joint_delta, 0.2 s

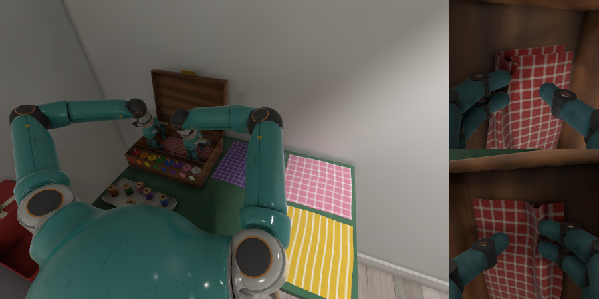R joints 136 29 -97 85 -91 74 94, 566 64 826, 33 -5 -94, -93 14 -34, 27, tips 0 -23 146, 12 21 146, -12 21 147. L joints 124 80 -94 107 -94 63 48, 595 251 829, 34 -4 -94, 93 -14 34, 27, tips 0 23 146, 12 -21 147, -12 -21 147. Torso joints 334. Base. Camera -78 -223 1479, 71 19 -68, 24 -97 -3

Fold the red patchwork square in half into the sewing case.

R500500500503500500502501t500500500i500501500m500501500 Lt500500500i500499500m500500500 B500500500
